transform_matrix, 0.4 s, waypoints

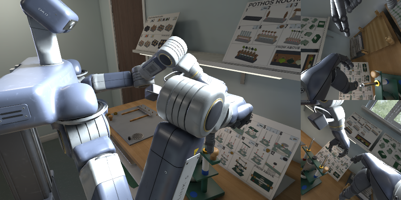R 380 -350 440, 36 24 -90, 84 34 43, 96, tips 15 -12 123, 24 105 124, 7 106 126, -10 40 66, -21 39 60. L 474 -218 405, 30 22 -93, -58 82 0, 43, tips 15 -18 124, 24 -76 125, 6 -76 125, -10 -40 66, -22 -39 59. Base. Camera 83 -641 675, 36 86 -37, 91 -40 -6
right matrix: -0.412 0.836 0.363 0.380 0.908 0.342 0.242 -0.350 0.079 0.429 -0.900 0.440; gripper: 0.096; thumb: 0.015 -0.012 0.123; index: 0.024 0.105 0.124; middle: 0.007 0.106 0.126; ring: -0.010 0.040 0.066; little: -0.021 0.039 0.060
left matrix: -0.759 -0.577 0.303 0.474 -0.535 0.817 0.215 -0.218 -0.372 0.001 -0.928 0.405; gripper: 0.043; thumb: 0.015 -0.018 0.124; index: 0.024 -0.076 0.125; middle: 0.006 -0.076 0.125; ring: -0.010 -0.040 0.066; little: -0.022 -0.039 0.059
base: 0.000 0.000 0.000

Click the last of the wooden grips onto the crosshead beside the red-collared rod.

right matrix: -0.412 0.838 0.357 0.381 0.907 0.343 0.243 -0.350 0.081 0.425 -0.902 0.439; middle: 0.006 0.106 0.126; ring: -0.010 0.040 0.065; little: -0.021 0.039 0.059
left matrix: -0.752 -0.613 0.243 0.453 -0.582 0.790 0.194 -0.165 -0.311 0.004 -0.950 0.455; thumb: 0.015 -0.017 0.124; little: -0.021 -0.039 0.059
base: 0.000 0.001 0.000
